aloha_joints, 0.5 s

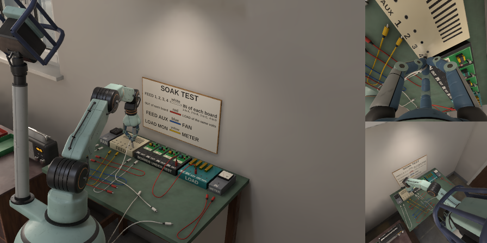R joints -23 51 56 -4 64 84, 592 252 102, 1 0 -100, 50 -87 0, 2, tips 0 -8 146, 9 4 147, -8 4 146. Torso joints 262. Base. Camera -763 -1003 1131, 74 51 -45, 58 -82 3
[-0.395, 0.890, 0.984, -0.068, 1.124, 1.470, 0.01, 0.000, -0.008, 0.146, 0.009, 0.004, 0.147, -0.008, 0.004, 0.146, 0.262, 0.000, 0.000, 0.000]

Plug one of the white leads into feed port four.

[-0.389, 0.900, 0.955, -0.067, 1.144, 1.463, 0.00, 0.000, -0.006, 0.145, 0.005, 0.004, 0.145, -0.006, 0.003, 0.145, 0.262, 0.000, 0.000, 0.000]
